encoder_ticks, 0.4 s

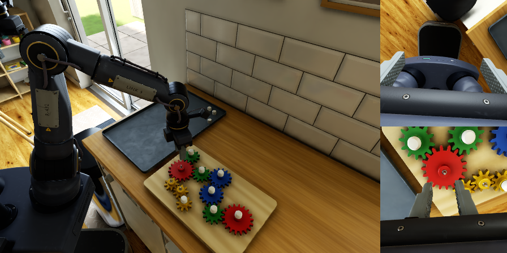R joints -19 10 -103 102 8 60 -17, 141 -571 1036, -1 -1 -100, -92 -38 1, 32. L joints -49 28 -3 59 -13 108 44, 378 -16 1286, 0 0 -100, 0 -100 0, 110. Torso joints 543. Base. Camera -381 -611 1627, 74 1 -67, -1 -100 -2
1827,2164,876,3207,2135,2732,1857,32,1490,2364,2018,2720,1899,3273,2550,110,543,0,0,2048

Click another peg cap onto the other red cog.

2024,2311,1116,3085,2264,2788,2109,32,1490,2364,2018,2721,1900,3272,2550,110,543,0,0,2048
